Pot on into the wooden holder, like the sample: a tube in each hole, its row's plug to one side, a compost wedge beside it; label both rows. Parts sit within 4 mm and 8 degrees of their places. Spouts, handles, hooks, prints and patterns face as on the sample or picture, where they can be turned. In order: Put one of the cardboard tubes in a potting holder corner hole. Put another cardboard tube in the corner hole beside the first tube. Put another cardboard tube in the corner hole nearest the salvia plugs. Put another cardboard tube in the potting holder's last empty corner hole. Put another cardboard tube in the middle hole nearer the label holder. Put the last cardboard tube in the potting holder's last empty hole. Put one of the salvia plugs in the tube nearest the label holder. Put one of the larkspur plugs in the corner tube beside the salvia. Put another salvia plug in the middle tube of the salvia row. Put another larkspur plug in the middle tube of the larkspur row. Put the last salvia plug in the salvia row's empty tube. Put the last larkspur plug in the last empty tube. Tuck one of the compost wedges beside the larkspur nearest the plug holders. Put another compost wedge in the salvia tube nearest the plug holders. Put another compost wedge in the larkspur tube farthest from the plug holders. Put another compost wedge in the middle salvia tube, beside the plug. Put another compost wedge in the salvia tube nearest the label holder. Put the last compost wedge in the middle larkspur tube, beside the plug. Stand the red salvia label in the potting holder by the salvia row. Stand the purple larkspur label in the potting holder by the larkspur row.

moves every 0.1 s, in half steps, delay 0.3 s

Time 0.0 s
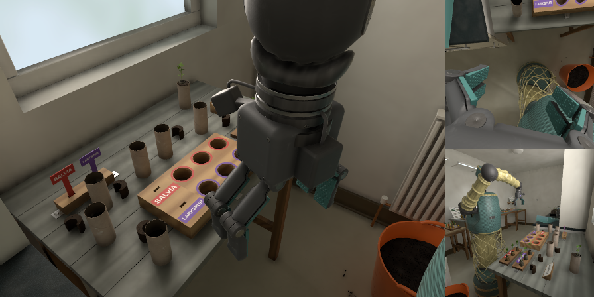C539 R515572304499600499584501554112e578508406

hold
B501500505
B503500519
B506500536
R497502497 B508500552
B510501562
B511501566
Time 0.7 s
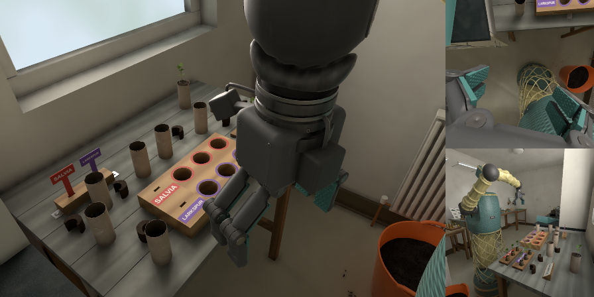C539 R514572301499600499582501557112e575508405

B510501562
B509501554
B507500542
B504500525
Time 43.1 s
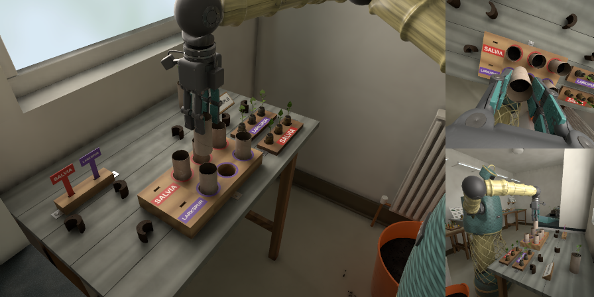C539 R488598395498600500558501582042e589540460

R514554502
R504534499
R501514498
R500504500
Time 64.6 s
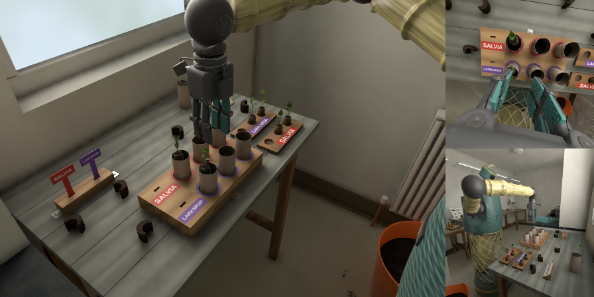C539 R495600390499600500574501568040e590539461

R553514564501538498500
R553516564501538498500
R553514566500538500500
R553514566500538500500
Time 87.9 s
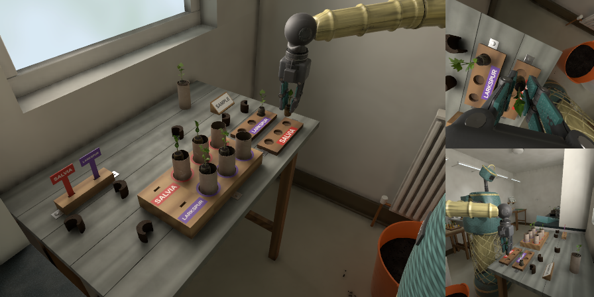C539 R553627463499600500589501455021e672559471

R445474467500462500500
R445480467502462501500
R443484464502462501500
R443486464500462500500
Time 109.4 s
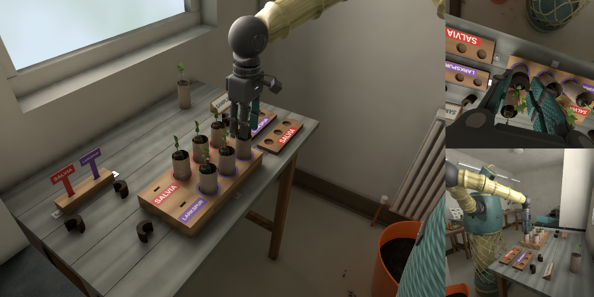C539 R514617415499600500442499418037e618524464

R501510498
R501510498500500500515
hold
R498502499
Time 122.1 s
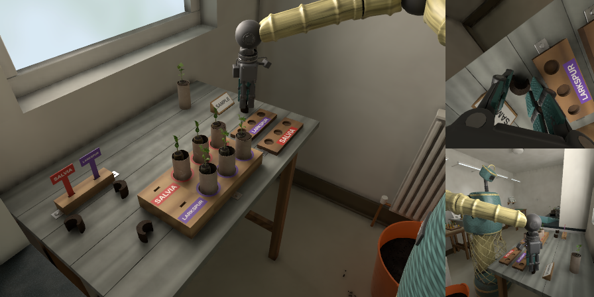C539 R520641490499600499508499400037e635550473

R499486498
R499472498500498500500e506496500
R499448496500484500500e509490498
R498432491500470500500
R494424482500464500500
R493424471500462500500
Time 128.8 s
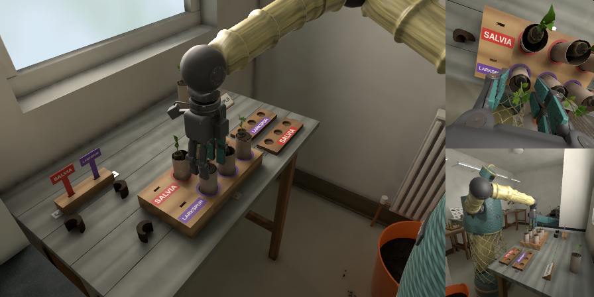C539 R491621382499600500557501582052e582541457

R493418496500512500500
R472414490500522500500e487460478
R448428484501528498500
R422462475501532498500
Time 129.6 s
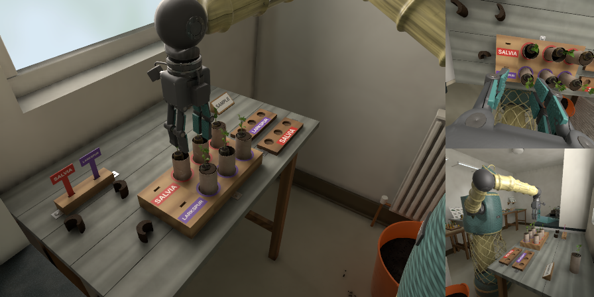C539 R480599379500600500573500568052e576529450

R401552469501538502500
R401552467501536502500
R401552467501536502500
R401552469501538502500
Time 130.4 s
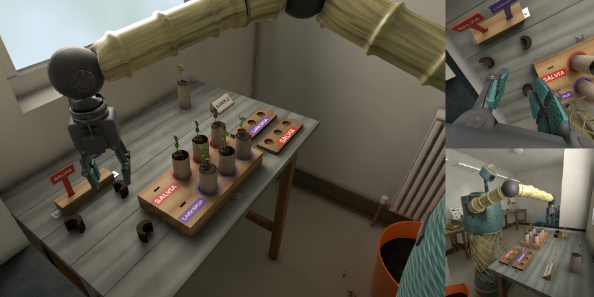C539 R438616366501600500598499520052e541539423

R443560481501528502500
R467550491501518504500
R486536498501510504500
R498520501
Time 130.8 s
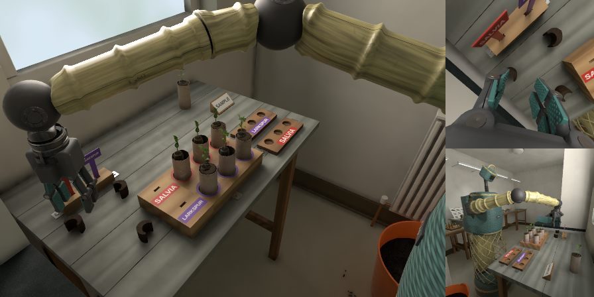C539 R419629360501600499600499494052e527550406

hold
hold
hold
hold
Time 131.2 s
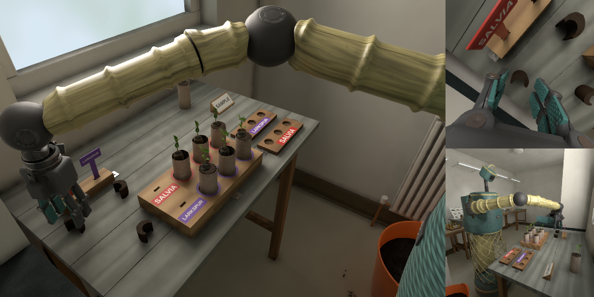C539 R414637359500600499599500484052e524556402

hold
hold
hold
R501500502
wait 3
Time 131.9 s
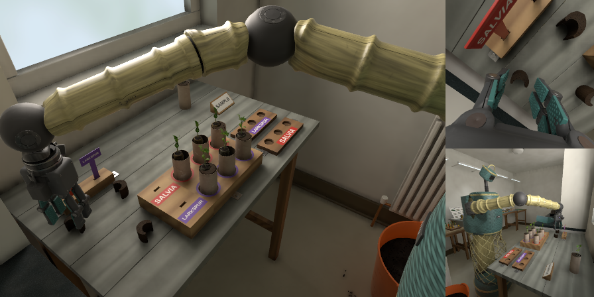C539 R414637358499600499599501484052e524555402

R499510498
R499520498501502498500
R499520498
R500514500
hold
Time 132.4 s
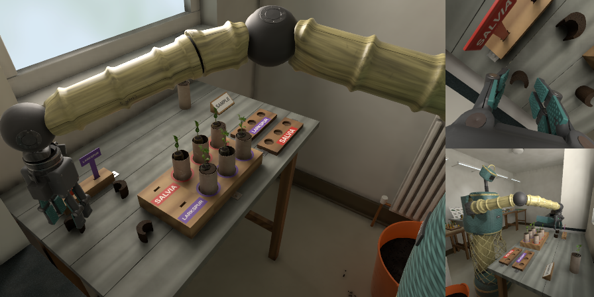C539 R414637359499600499599501484052e524556403

hold
R501500498499500502483
hold
hold
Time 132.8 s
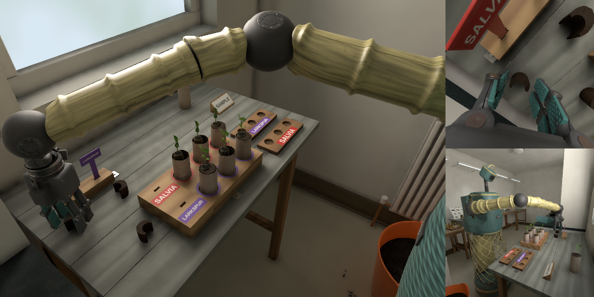C539 R414641359500600499599500484052e523558402

hold
hold
hold
R500480500
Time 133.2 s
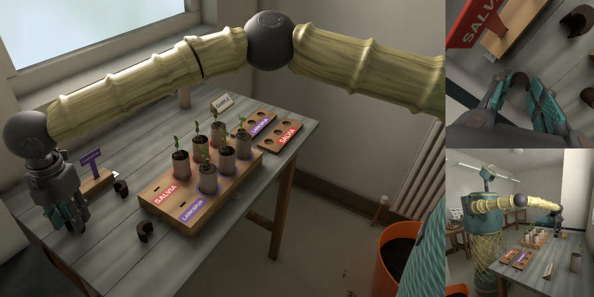C539 R414641358499600499599501484037e523558402

R501458502
R509430506
R518414511
R530414518501506498500
R537430522501514498500
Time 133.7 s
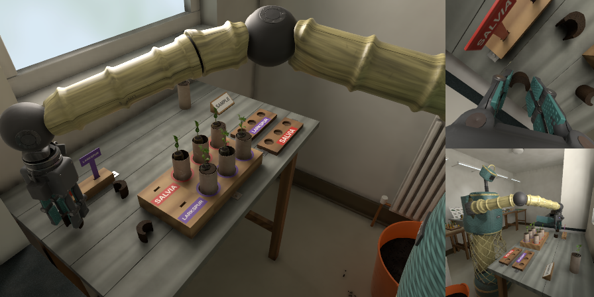C539 R414635359499600499599501484037e524555403

R544448528500526500500
R547460531500536500500
R551466534499540498500
R553470533499538498500
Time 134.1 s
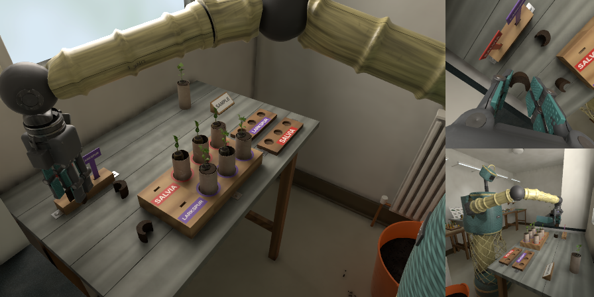C539 R421619363499600500597501477037e529544408

R553472535500538500500
R553472535500540500500
R553470535501540498500
R553470533499538498500
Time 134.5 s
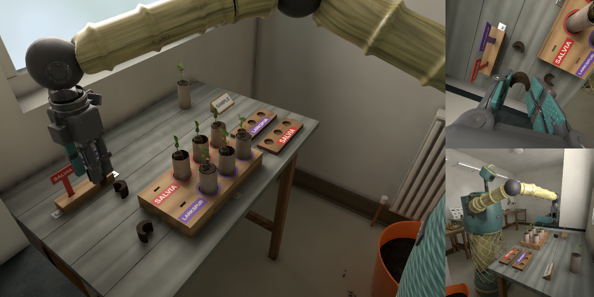C539 R432612370499600500587500450037e539536418

R553470535499538498500
R553472535500540500500
R553472535500540500500e551458526
R553470533501538498500
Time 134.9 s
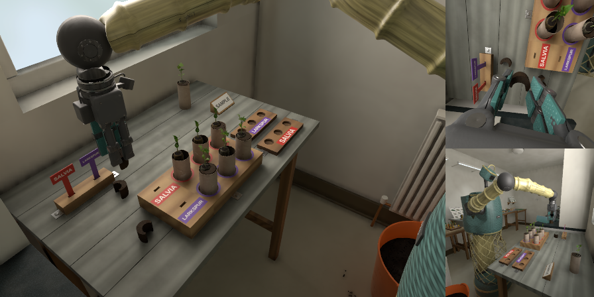C539 R443605377499600499569500427037e549528427

R553470533501538498500
R553472535501540498500
R552470537498540499500
R553470535498538499500
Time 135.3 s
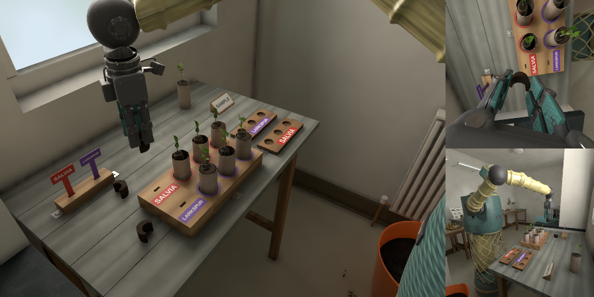C539 R455599385499600500545500411037e561519433

R553470535501538498500
R553472533501538498500
R553476533500538500500
R557486536501538498500
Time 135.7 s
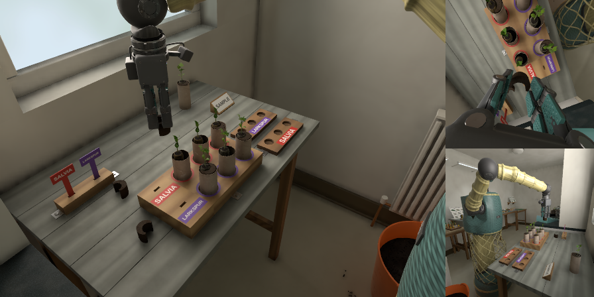C539 R465594392499600499520499402037e573512439

R556498538501540498500
R552510537500540500500
R546530529500538500500
R539546525501538498500
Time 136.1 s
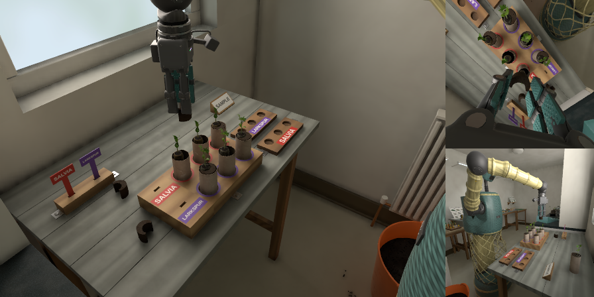C539 R478589400499600500488499401037e586506442

R526560517501538498500
R513564512500538500500
R502566509500530500500
R489562511500520500500
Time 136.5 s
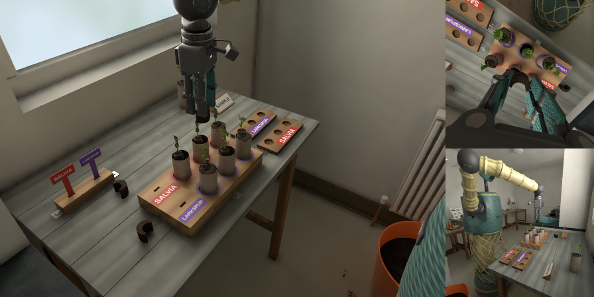C539 R488597406499600500460499409037e595504446

R479546515500510500500
R477528517
R487512509
R496502501
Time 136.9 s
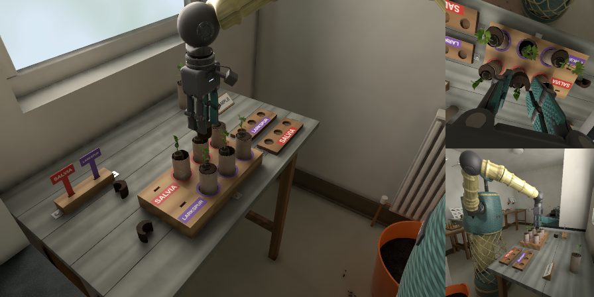C539 R487610409500600499443499418037e593507447

hold
hold
hold
hold
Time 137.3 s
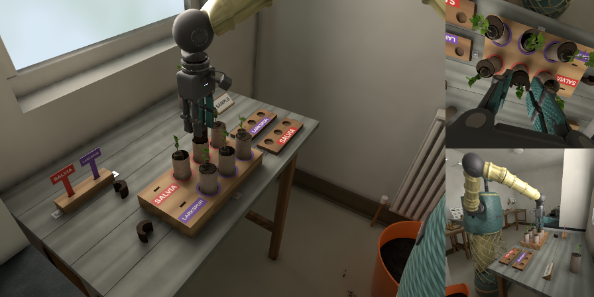C539 R485613411500600499442499418037e590510447

hold
hold
R499500498
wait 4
R499500502
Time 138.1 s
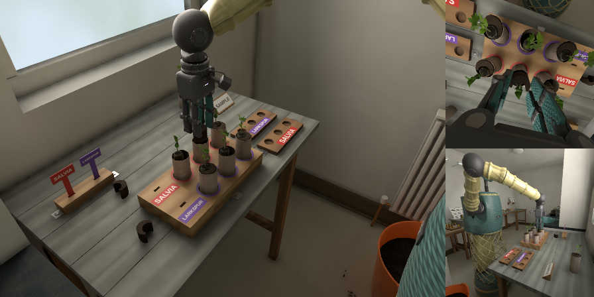C539 R484613410499600499442499418037e590510447

R499502502
R500508500
R500510500
R500510500
R500510500
R501510498
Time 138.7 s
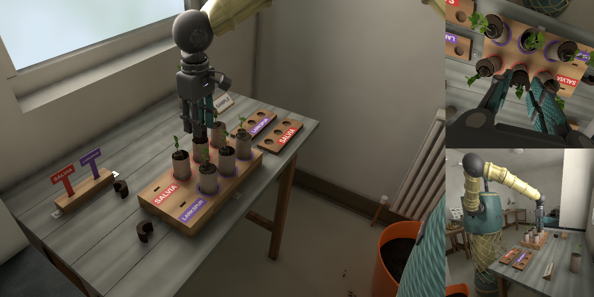C539 R484614411499600499442499418037e590510447

R501510498
R500510500
R500510500
R500510500
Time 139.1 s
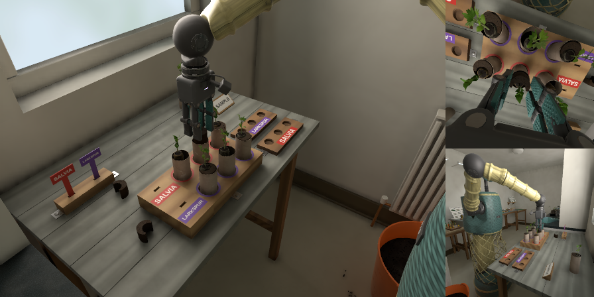C539 R484616411499600499442499418037e589511447

R501510498
R499510498
R498510499
R500510500
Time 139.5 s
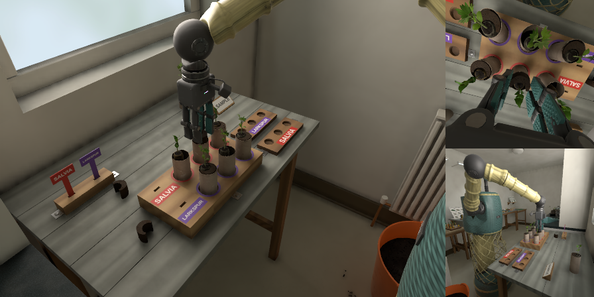C539 R484618411500600499442499418037e588512447

R500508500500500500514
hold
hold
hold
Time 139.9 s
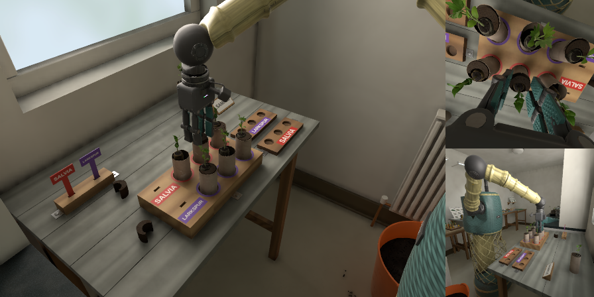C539 R484620411500600499442499418037e587513448

hold
hold
R500482500
R500460500
R499436498500494500500
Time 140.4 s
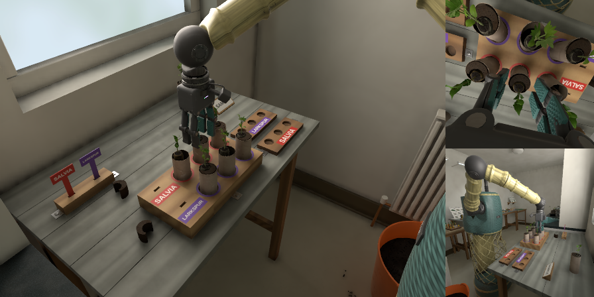C539 R484621411500600499442499418051e587513448

R495422495500484500500
R480422490500474500500
R467430485500466500500
R449450474500460500500
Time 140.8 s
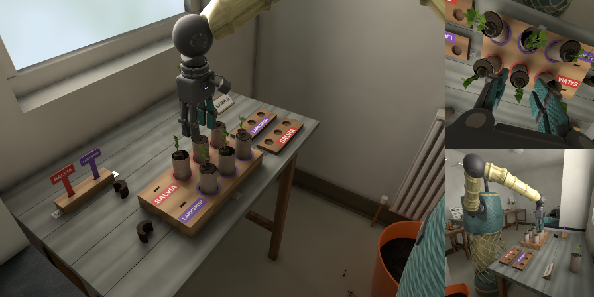C539 R484613411499600499443499418051e589510447

R434472468500460500500
R426494466500462500500
R427510464500462500500
R429520464500460500500
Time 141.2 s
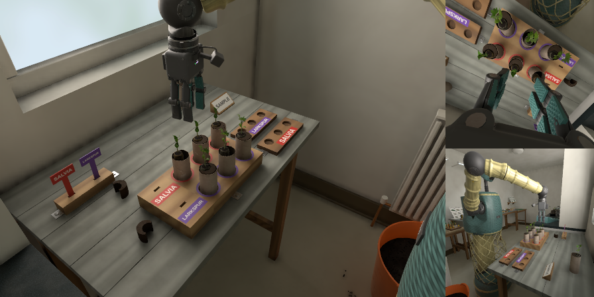C539 R478598408499600499465499406051e587508444

R428526466502460501500
R428530466501462502500
R432536467499462502500
R436540468499462502500
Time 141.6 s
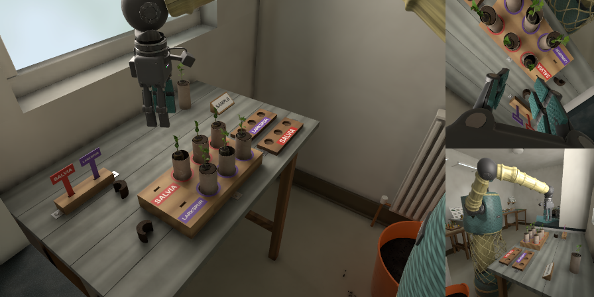C539 R462599400500600499493499400051e572513439

R439546471499460502500
R445554473502460501500
R450562476502462501500
R460568479499462502500
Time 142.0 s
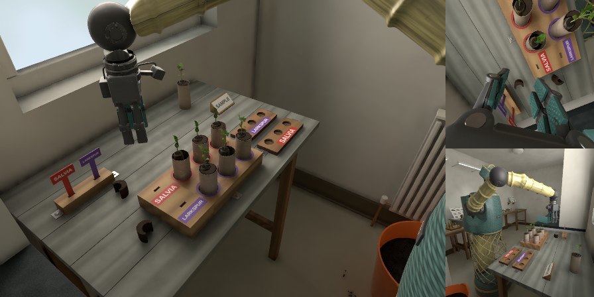C539 R447606393500600499522499402051e558523433

R469574485499462502500
R478576490499462502500
R485574494501464502500
R493558496501474502500
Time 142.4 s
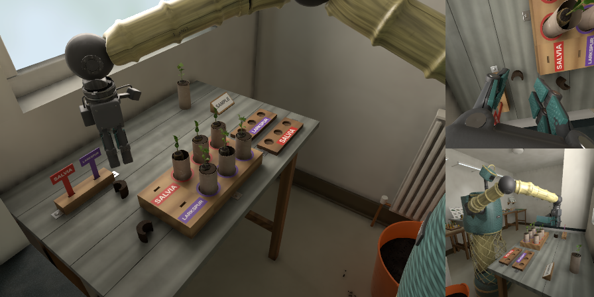C539 R437619388500600499549499413051e547534427

R499540498500486500500
R500518500500494500500
hold
R500500500
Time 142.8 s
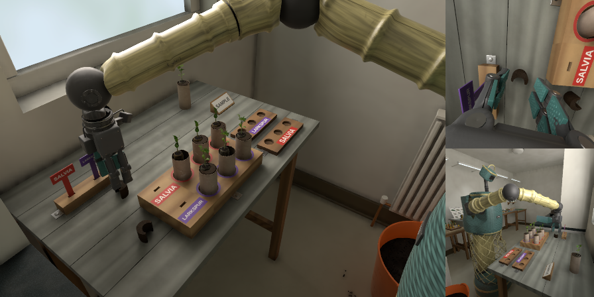C539 R433635387500600500569500428051e542545426

hold
R500502500
R500510500500502500500
R501518498500504500500
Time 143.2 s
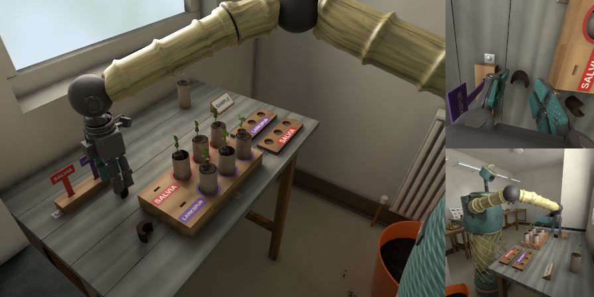C539 R433637387500600500571500430051e541546426

R501518498500504500500
R500514500
hold
hold
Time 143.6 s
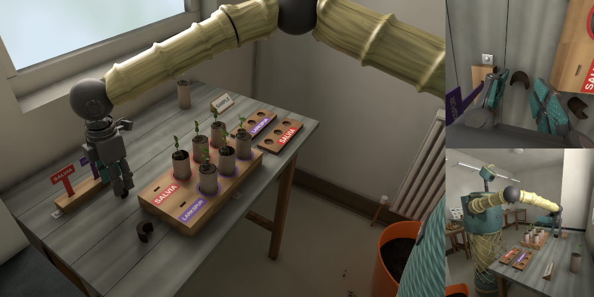C539 R433640387500600499570500428051e541547426

R500498500500500500484
hold
hold
hold
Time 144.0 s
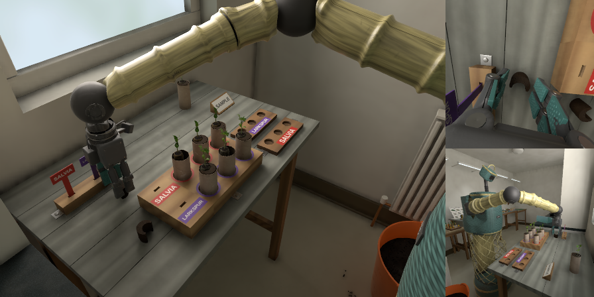C539 R433641387500600499570500428051e541548426

hold
hold
R502484499500502500500
R502464499500508500500
R506440500500520500500
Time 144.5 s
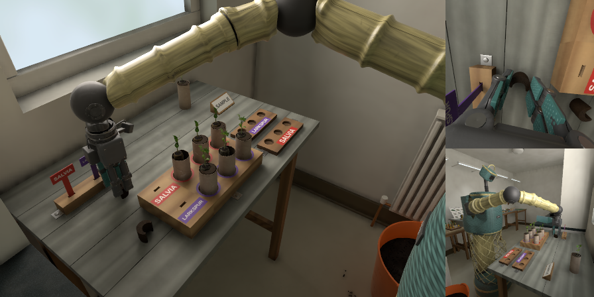C539 R433641387500600499570500428037e541548426

R510428501500532500500
R518422501500538500500
R527424501500538500500
R534426503500538500500
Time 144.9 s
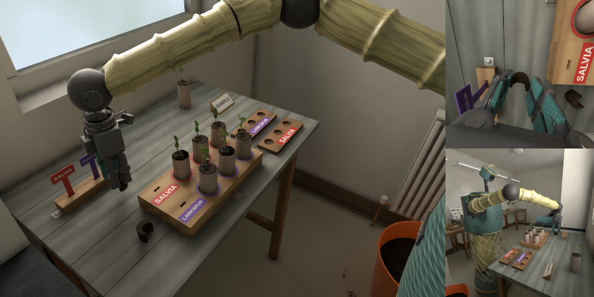C539 R434632387500600499562500421037e542544426

R538430504500540500500
R545434504499540498500
R550438505499538498500
R554440506500538500500
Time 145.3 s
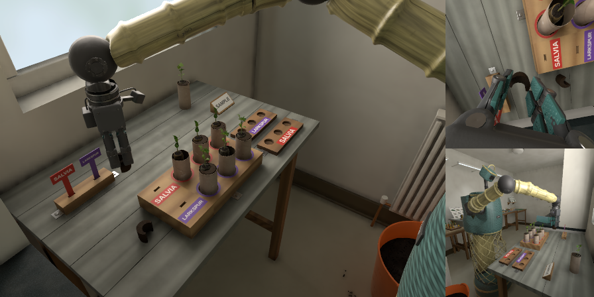C539 R440616387499600500537500407037e548532428

R559444505500540500500
R561448504501540498500
R562452506499538498500
R566458507499538498500e561448510
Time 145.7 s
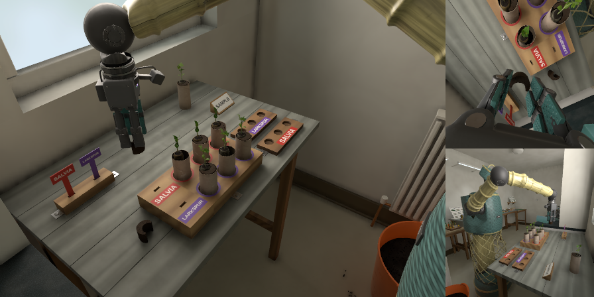C539 R449604388499600500512500401037e558520432

R572468509500538500500
R571494507500538500500
R564524507499538498500
R544552506499540498500
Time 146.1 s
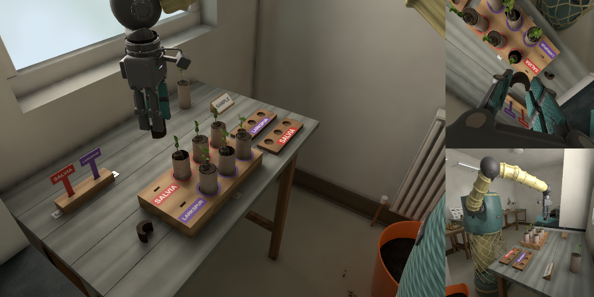C539 R465593390499600499479499402037e571509434

R524568504501538498500
R504572507501528498500
R489566511500518500500
R479548515
